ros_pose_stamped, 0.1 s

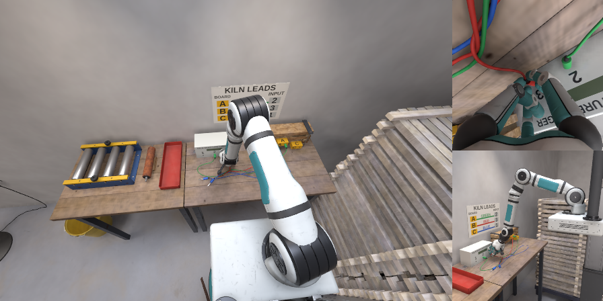R 647 114 37, 57 0 -82, 82 1 57, 33, tips 0 28 100, 10 -6 148, 13 19 146, -13 18 146, -9 -5 147. Base. Camera 15 181 974, 59 -6 -80, -10 -100 0
pose: {position: {x: 0.6467, y: 0.1142, z: 0.0368}, orientation: {x: 0.672, y: 0.678, z: 0.210, w: 0.209}}
gripper: {position: 0.0329}
thumb: {thumb_x: 0.0000, thumb_y: 0.0282, thumb_z: 0.0999}
index: {index_x: 0.0096, index_y: -0.0058, index_z: 0.1482}
middle: {middle_x: 0.0130, middle_y: 0.0186, middle_z: 0.1465}
ring: {ring_x: -0.0132, ring_y: 0.0181, ring_z: 0.1465}
little: {little_x: -0.0095, little_y: -0.0049, little_z: 0.1470}
base: {forward: 0.0000, left: 0.0000, turn_left: 0.000}

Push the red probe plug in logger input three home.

pose: {position: {x: 0.6565, y: 0.1143, z: 0.0359}, orientation: {x: 0.671, y: 0.678, z: 0.213, w: 0.212}}
gripper: {position: 0.0326}
thumb: {thumb_x: 0.0000, thumb_y: 0.0275, thumb_z: 0.0991}
index: {index_x: 0.0006, index_y: 0.0042, index_z: 0.1422}
middle: {middle_x: 0.0136, middle_y: 0.0182, middle_z: 0.1457}
ring: {ring_x: -0.0137, ring_y: 0.0188, ring_z: 0.1463}
little: {little_x: -0.0055, little_y: 0.0041, little_z: 0.1450}
